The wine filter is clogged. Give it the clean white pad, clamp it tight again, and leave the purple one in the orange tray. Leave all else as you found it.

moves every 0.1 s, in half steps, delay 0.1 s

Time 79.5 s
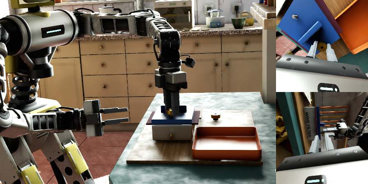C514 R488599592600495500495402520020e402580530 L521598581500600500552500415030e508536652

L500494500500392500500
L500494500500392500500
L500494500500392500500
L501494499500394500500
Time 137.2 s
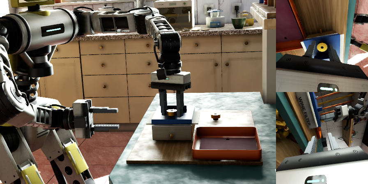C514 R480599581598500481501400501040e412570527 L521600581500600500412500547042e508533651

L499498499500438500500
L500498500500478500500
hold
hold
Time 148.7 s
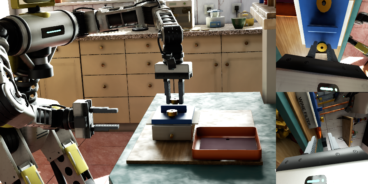C514 R480599581598500481501400501040e412570527 L525597606500600500406500535031e515528676

hold
hold
L500502500500548500500
L500502500500594500500
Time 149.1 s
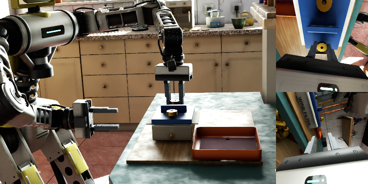C514 R480599581598500481500400501040e412570527 L525598606500600500408500539031e516528676

L500502500500610500500
L500502500500610500500
L500502500500612500500
L500502500500612500500
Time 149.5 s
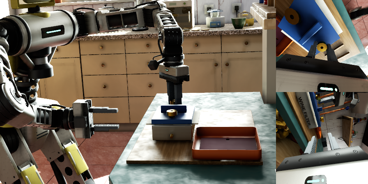C514 R480599581598500481500400501040e412570527 L525598606500600500466500594031e516530677

L500502500500610500500
L500502500500610500500
L500502500500612500500e500500500
L500502500500612500500
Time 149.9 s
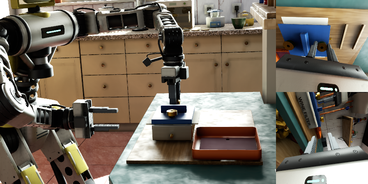C514 R480599581598500481500400501040e412570527 L525598607500600500547500588031e516531677

L501502499500610500500
L501502499500610500500
L501502499500610500500
L500502497500612500500
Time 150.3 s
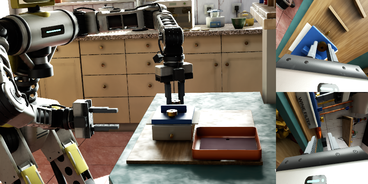C514 R480599581598500481500400501040e412570527 L525598607500600500597500525031e516532677

L499502499500612500500
L499502499500610500500e500498497
L499502499500610500500
L499502499500612500500
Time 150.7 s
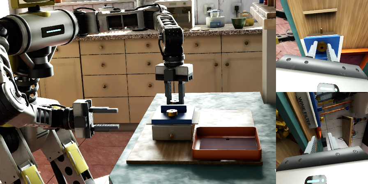C514 R480599581598500481500400501040e412570527 L526598607500600500583500445031e516532677

L499502499500612500500
L499502499500610500500
L499502499500610500500
L499502499500612500500
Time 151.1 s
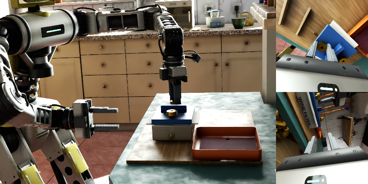C514 R480599581598500481501400501040e412570527 L526599607500600500515500401031e516533677

L499502499500612500500
L499502499500610500500
L497502500500610500500
L497504500500604500511e500498497
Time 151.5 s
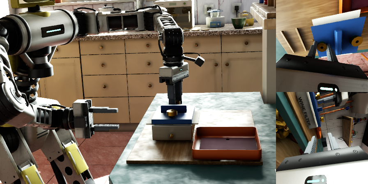C514 R480599581598500481500400501040e412570527 L526599606500600500437500422031e516534677

L497504500500566500500
hold
hold
L503498500500492500500
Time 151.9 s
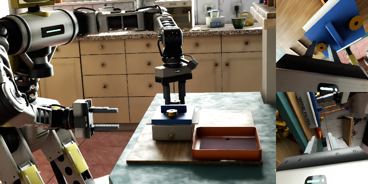C514 R480599581598500481501400501040e412570527 L525599606500600500412500453042e516534677

L501498499500454500500
L500500500500412500500
L500500500500392500500
L500500500500390500500
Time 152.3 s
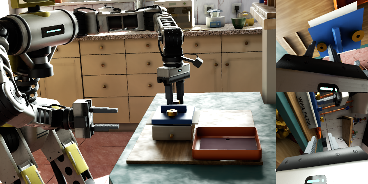C514 R480599581598500481500400501040e412570527 L525599606500600500441500420042e516534677

L500500500500390500500
L500500500500390500500e500492497
L500500500500390500500
L500500500500390500500
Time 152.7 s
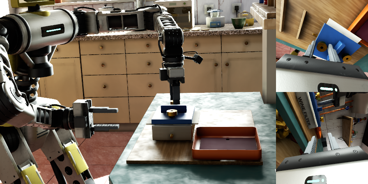C514 R480599581598500481500400501040e412570527 L525599606500600500520500402042e516533677

L499500501500388500500
L500498500499388499500
L500498500499390499500
L500500500500390500500e499490501
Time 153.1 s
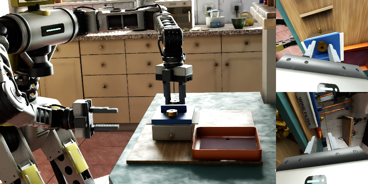C514 R480599581598500481501400501040e412570527 L525599606500600500586500449042e516533677

L500500500500390500500
L500500500500390500500
L500500500500390500500
L500500500500388500500
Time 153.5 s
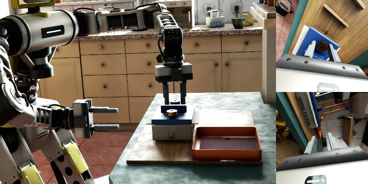C514 R480599581598500481500400501040e412570527 L525599606500600500596500529042e516531677

L500500500500388500500
L500500500500390500500
L500500500500390500500
L500500500500390500500
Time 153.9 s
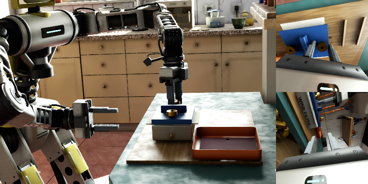C514 R480599581598500481500400501040e412570527 L525599606500600500542500591042e516531677

L500500500500390500500e500492497
L500500500500390500500
L500500500500390500500
L500500500500390500500
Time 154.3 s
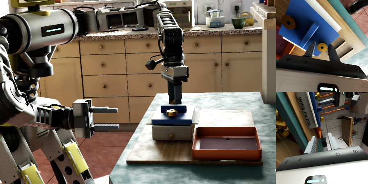C514 R480599581598500481500400501040e412570527 L525599606500600500462500592042e516530677

L500498500500388500500
L500500500500396500500e499490499
L500500500500436500500
L500500500500478500500
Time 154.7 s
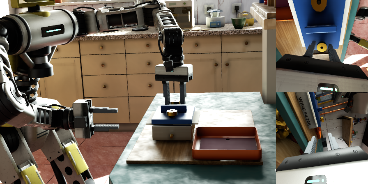C514 R480599581598500482501400501040e412570527 L525599606500600500408500539042e516529676

hold
hold
L500500500500500500460
L500500500500500500460
L500500500500500500462
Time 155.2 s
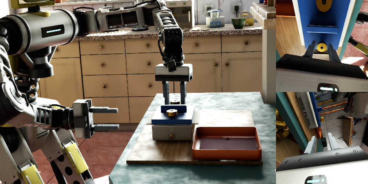C514 R480599581598500481500400501040e412570527 L525599606500600500407500536038e516529676

hold
L500500500500526500500
L500500500500570500500
L500500500500600500500
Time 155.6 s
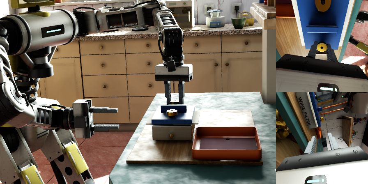C514 R480599581598500481500400501040e412570527 L525599606500600500409500543030e516529676

L500500500500608500500
L500500500500610500500
L500500500500610500500
L500500500500612500500
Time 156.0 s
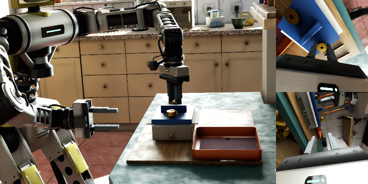C514 R480599581598500481500400501040e412570527 L525599606500600500466500594030e516530677

L500500500500612500500
L500500500500610500500
L501500499500610500500e500498494
L501500499500610500500
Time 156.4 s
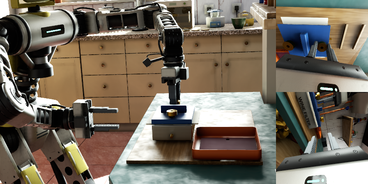C514 R480599581598500481501400501040e412570527 L525599607500600500547500588030e516532677

L499500499500612500500
L500500500500612500500
L500500500500610500500
L500500500500610500500
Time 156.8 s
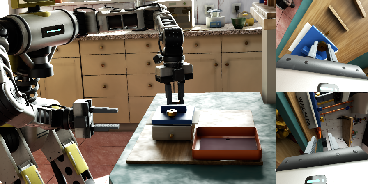C514 R480599581598500481501400501040e412570527 L525599606500600500597500524029e516532677

L500500500500612500500
L500500500500612500500
L500500500500610500500
L500500500500610500500e500500500
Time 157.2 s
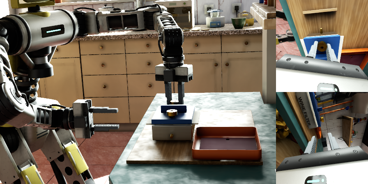C514 R480599581598500481500400501040e412570527 L525599607500600500583500444029e516533677

L500500500500610500500
L500500500500610500500
L500500500500612500500
L500500500500612500500
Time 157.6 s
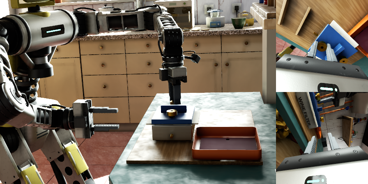C514 R480599581598500481500400501040e412570527 L525599607500600500515500401029e516534677

L500500500500610500500
L500500500500610500500e500496497
L500500500500610500500
L499500499500586500513
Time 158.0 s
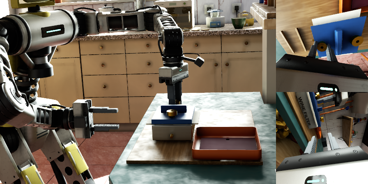C514 R480599581598500481500400501040e412570527 L525599607500600500437500423029e516534677

L499500499500542500500
hold
hold
L500500500500474500500
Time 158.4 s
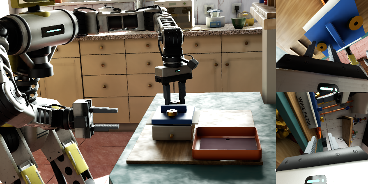C514 R480599581598500481500400501040e412570527 L525599606500600500412500453042e516534677

L500500500500430500500
L500500500500400500500
L500500500500392500500
L500500500500390500500
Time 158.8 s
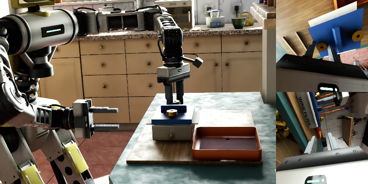C514 R480599581598500481500400501040e412570527 L525599606500600500441500419042e516534677

L500500500500390500500e500494497
L500500500500390500500
L500500500500388500500
L501502501500388500500
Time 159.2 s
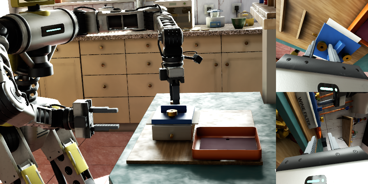C514 R480599581598500481500400501040e412570527 L525599606500600500519500402042e516533677

L500500500500390500500
L500500500500390500500e499490501
L500500500500390500500
L500498500500390500500
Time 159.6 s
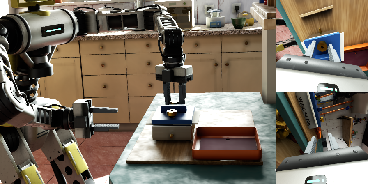C514 R480599581598500482501400501040e412570527 L525599606500600500586500449042e516533677

L500498500500390500500
L500500500500390500500
L500500500500388500500
L500500500500388500500
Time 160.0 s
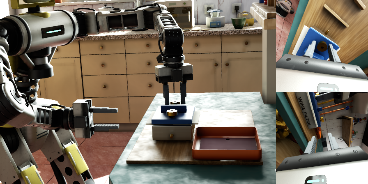C514 R480599581598500481500400501040e412570527 L525599606499600500596500529042e516532677

L500500500500390500500
L500500500501390499500
L500500500501390499500
L500500500500390500500e500492497
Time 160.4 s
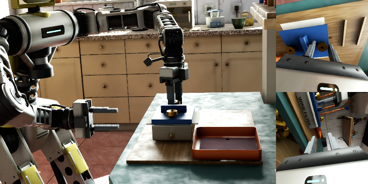C514 R480599581598500481500400501040e412570527 L525599606500600500542500591042e516532677

L500500500500390500500
L500500500500390500500
L500502500500388500500
L500500500500388500500
